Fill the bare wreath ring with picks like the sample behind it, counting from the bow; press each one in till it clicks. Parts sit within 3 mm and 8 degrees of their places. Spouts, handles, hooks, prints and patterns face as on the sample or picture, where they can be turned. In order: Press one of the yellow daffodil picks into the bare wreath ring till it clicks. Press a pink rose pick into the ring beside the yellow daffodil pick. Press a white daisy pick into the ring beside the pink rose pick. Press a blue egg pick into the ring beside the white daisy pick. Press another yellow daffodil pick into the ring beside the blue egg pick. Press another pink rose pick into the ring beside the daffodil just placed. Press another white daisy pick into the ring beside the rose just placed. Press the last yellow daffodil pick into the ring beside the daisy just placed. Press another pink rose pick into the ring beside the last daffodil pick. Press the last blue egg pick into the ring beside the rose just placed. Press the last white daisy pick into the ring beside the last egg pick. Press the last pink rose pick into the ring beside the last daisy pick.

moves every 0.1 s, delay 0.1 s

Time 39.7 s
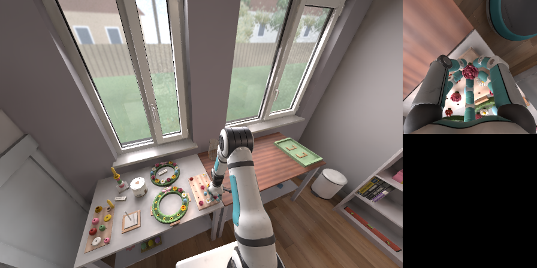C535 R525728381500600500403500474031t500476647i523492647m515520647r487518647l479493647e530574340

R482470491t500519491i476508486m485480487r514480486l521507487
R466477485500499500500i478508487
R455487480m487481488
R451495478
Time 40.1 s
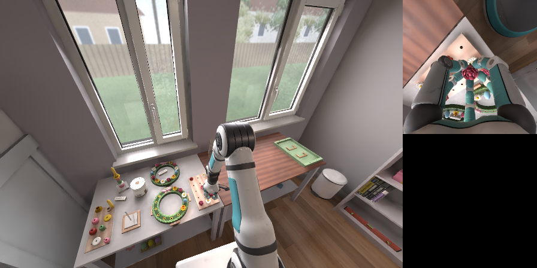C535 R512716376500600501404500473027t500479646i521493646m513519646r488517646l480494645e523563330

R450499477499499500500t500518490i476508485m486478485r516478484l523506486
R450499478t500520488i473509482m484476482r517476481l526507483
R450499478t500523487i471510480m482474480r519474479l528508481
R450499478500499501500
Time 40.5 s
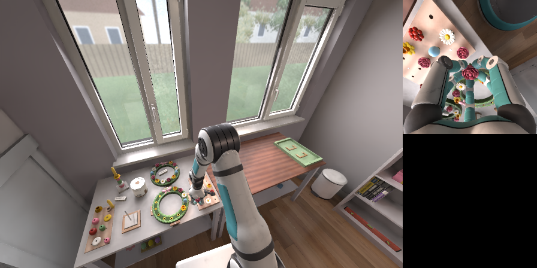C535 R492716367501600500404501472026t500479646i521493646m513518646r488517646l481494645e513563326

R450500478m483474480l528507481
R451502478r518474479
R458506481500499501500
R468511485
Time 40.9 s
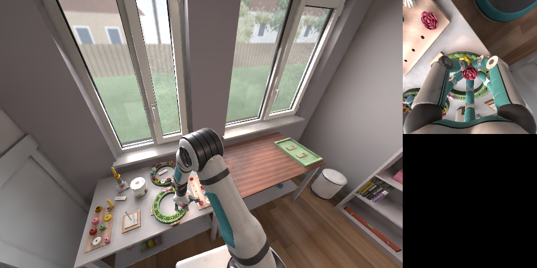C535 R468718357501600500404501471026t500479646i521493646m513518646r488517646l481494645e498565320

R482514492
R494514497t500517490i477509486m487479487r514480486l521505487
R500508499t500516491i479508487m488481488r513481487l520504488
R501502499
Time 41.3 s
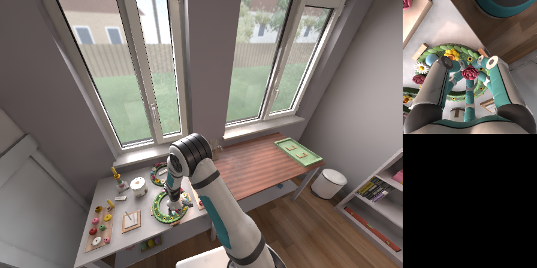C535 R463723355500600500404500471027t500479646i521493646m513518646r488517646l481494645e493569320

Ri479509487
hold
R502500500
R503507500
R503513500
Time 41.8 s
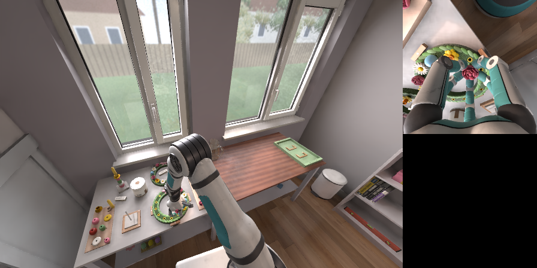C535 R463725355500600500404500471027t500479646i521493646m513518646r488517646l481494645e493570321

R502513499
R501511499
R501513499
R501515500
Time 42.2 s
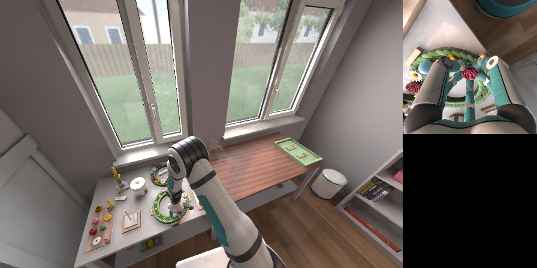C535 R463731355500600500404500471027t500479646i521493646m513518646r488517646l481494645e491575324

R501517500
R501517499t500517490i477507486m486480486r514480485l521507487
R502518499t500519489i475508484m484477484r516478483l524507485
Rt500521488i472509482m483476482r517476481l526508483
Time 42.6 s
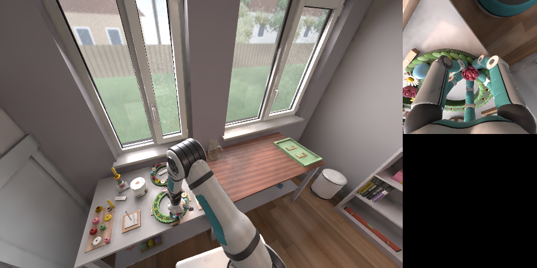C535 R462734356499600501404500471026t500479645i521493645m513518645r488516645l481494644e489578326

Rt500522488i471510482m482475481r518475480l527508482
hold
R502516499t500517491i478508487m486480487r514480486l521506487
R502510499t500506498i492503497m495493497r505493497l508502497
R502504499t500499500i499500500m500500501r500500501l500500501
R502502499i501500500m500500499r500500499
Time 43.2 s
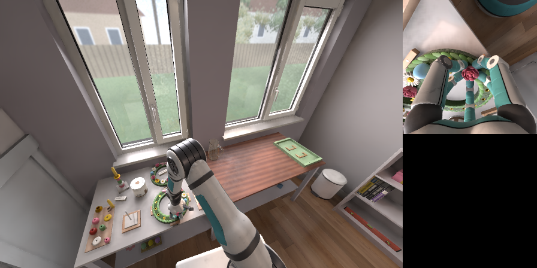C535 R463733356500600500404500471027t500479646i521493645m513519645r488517646l480494645e489577326

R502501499t500500499m500500499r500500499l500500499
R502500499t500500499r500500499l500500499
Rt500497500i502499500m501501500r499502500l498499499
R501499499t500496500i503499500m502502500r498502500l497499500
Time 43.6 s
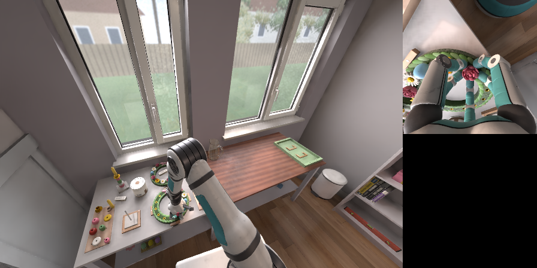C535 R463733355500600500404500471031t500477645i523492645m514520645r487519645l479494645e490577325

R501497499t500497500r498502500l497499500
R501490499i501500500
R501483500t500499501i501500501m501501501r498502501l498499501
R503474502t500498501i501500501m501501501r498503501l497498501
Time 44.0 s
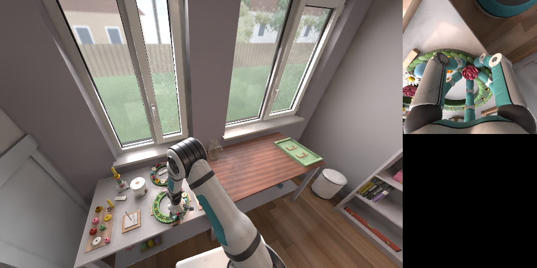C535 R463730355500600500404500471036t500474645i525492645m516522645r485521645l476493645e491574323

R505468507500502500500t500498501i502500501m501501501l497498501
R512471521500505500500l498499501
R520479535500508500500
R525489543500509500500i501499500m501501500
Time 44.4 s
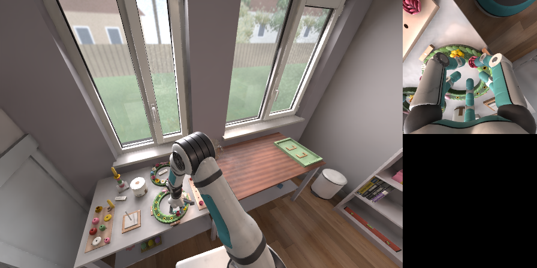C535 R467719362500600500403500476041t500472646i527492646m516523646r483523646l473491646e499567323

R526495546500509500500t500499500l499500500
R527499546500509500500
R527499545500509499500
R526499545500509499500
